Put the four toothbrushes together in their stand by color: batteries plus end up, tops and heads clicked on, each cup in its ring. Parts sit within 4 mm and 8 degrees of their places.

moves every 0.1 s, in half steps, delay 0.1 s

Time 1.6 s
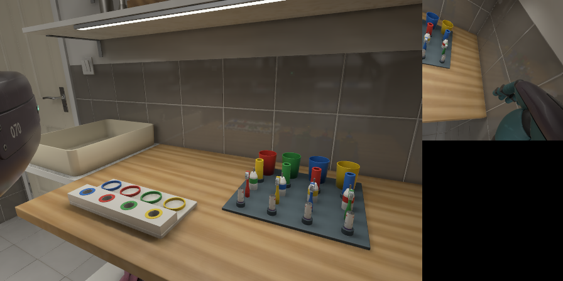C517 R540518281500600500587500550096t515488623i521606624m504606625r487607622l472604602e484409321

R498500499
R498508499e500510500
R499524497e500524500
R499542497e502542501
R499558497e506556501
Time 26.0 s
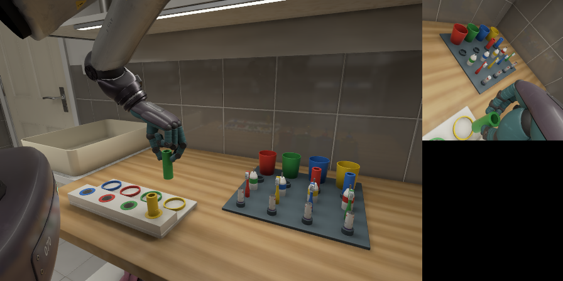C517 R462550383500600500600500495017t516530624i521561626m505561625r490540566l479539559e491452336

R396526463
R419530471
R450536480
R473536488
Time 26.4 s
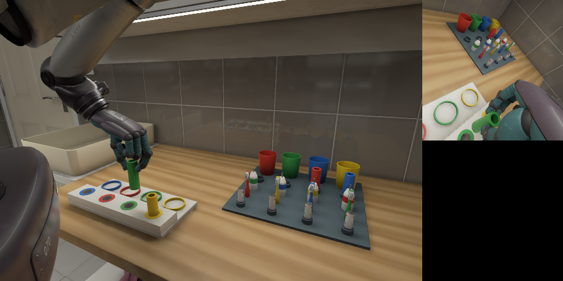C517 R446554378500600500600500495017t516530624i521561626m505561625r490540566l479539559e484456345

R489528495
hold
hold
R499500497
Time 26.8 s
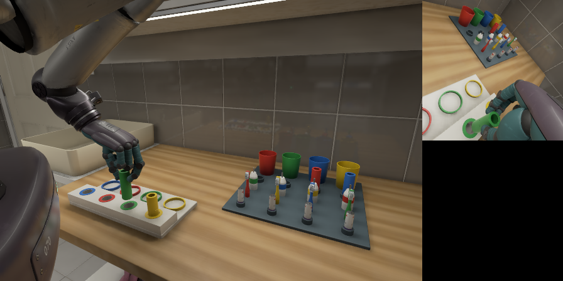C517 R444559377500600499600500495017t516530624i521561626m505561625r490540566l479539559e483458348

hold
hold
R499508497503500499500
R499518497507500499500
R499526497508500497500
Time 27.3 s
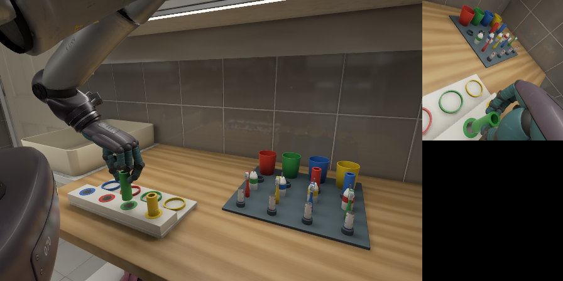C517 R444560377500600501600500495017t516530624i521561626m505561625r490540566l479539559e483459348

R499528497
R499528497
R499528497
R499532497
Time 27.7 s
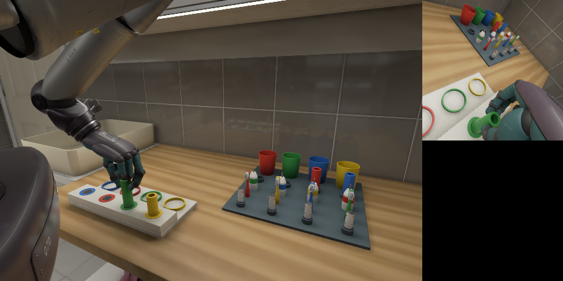C517 R444565377502600503600499495017t516530624i521561626m505561625r490540566l479539559e482462351

R499534497
R499526497
hold
hold
